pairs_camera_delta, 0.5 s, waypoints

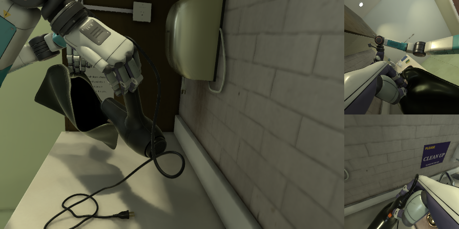R -86 -69 515, 18 60 78, 86 29 -42, 23, tips 14 24 123, 25 62 123, 2 63 123, -12 54 120, -27 56 107. L -303 -141 801, -3 100 -3, -16 2 99, 0, tips 14 -42 122, 22 -51 120, 4 -50 124, -13 -48 120, -28 -50 106. Camera 497, 8 -96 -28

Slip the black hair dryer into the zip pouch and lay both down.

R: position x=+0 y=-2 z=+0 rotation rx=+0.4 ry=+0.1 rz=-0.1 grip=-15 thumb thumb_x=+7 thumb_y=+46 thumb_z=-24 index index_x=-5 index_y=-24 index_z=-9 middle middle_x=+2 middle_y=-14 middle_z=-6 ring ring_x=+0 ring_y=+0 ring_z=+0 little little_x=+0 little_y=+0 little_z=+0 | L: position x=+0 y=+0 z=+0 rotation rx=+0.0 ry=+0.0 rz=+0.0 thumb thumb_x=+7 thumb_y=-36 thumb_z=-25 index index_x=-3 index_y=+22 index_z=-11 middle middle_x=+2 middle_y=+16 middle_z=-9 ring ring_x=+0 ring_y=+0 ring_z=-1
